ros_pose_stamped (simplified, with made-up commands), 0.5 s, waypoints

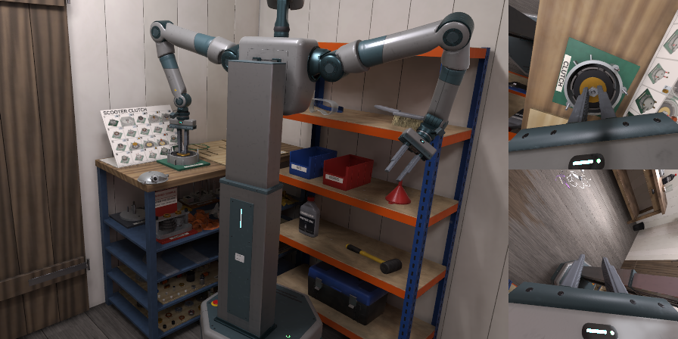R 17 -530 1044, -64 30 -71, -31 74 60, 42. L 73 563 931, 0 0 -100, -30 96 0, 21. Base. Camera -1505 -943 1470, 80 54 -28, 57 -82 4
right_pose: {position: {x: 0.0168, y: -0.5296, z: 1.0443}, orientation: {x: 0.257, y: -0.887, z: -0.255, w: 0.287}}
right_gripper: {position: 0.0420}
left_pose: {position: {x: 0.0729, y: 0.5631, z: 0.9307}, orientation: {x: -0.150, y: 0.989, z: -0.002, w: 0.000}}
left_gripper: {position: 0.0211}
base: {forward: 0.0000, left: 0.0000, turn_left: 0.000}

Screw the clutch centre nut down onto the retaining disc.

right_pose: {position: {x: 0.0164, y: -0.5294, z: 1.0443}, orientation: {x: 0.257, y: -0.887, z: -0.255, w: 0.287}}
right_gripper: {position: 0.0426}
left_pose: {position: {x: 0.0727, y: 0.5625, z: 0.9294}, orientation: {x: -0.119, y: 0.993, z: -0.002, w: 0.000}}
left_gripper: {position: 0.0361}
